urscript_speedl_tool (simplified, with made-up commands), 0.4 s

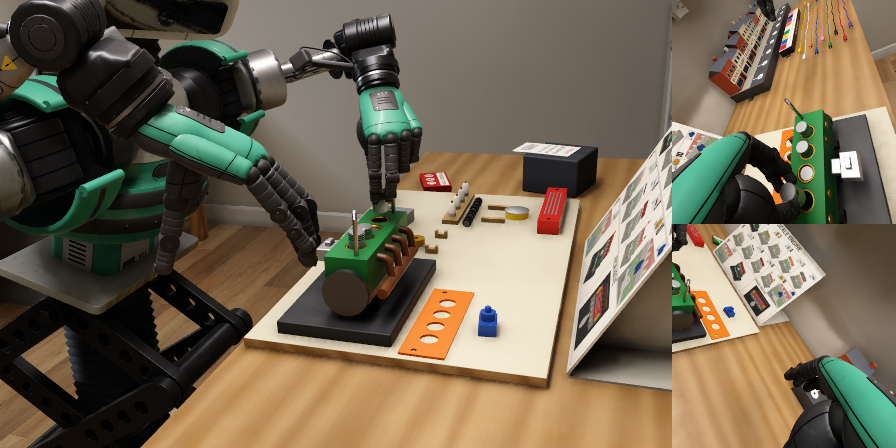R -99 229 583, 1 100 0, 99 -1 16, 96, tips 15 -12 123, 21 106 124, 4 106 125, -13 107 122, -28 104 102. L 42 299 969, -1 100 1, -17 -1 99, 13, tips 15 -33 124, 24 -61 126, 6 -60 125, -10 -43 56, -22 -42 51. Base. Camera 1256, -2 34 94, 100 6 0

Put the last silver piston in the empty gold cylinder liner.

right: speedl(in_tool([0.000, 0.000, 0.000, 0.00, 0.00, 0.00]), a=5)
right: rq_move(0)
right: set_thumb([0.000, 0.000, 0.000])
right: set_index([0.000, 0.000, 0.000])
right: set_middle([0.000, 0.000, 0.000])
right: set_ring([0.000, 0.000, 0.000])
right: set_little([0.000, 0.000, 0.000])
left: speedl(in_tool([0.000, 0.000, 0.010, 0.00, 0.00, 0.00]), a=5)
left: rq_move(255)
left: set_thumb([0.000, 0.000, 0.000])
left: set_index([0.000, 0.000, 0.000])
left: set_middle([0.000, 0.000, 0.000])
left: set_ring([0.000, 0.000, 0.000])
left: set_little([0.000, 0.000, 0.000])
set_base([0.000, 0.000, 0.000])
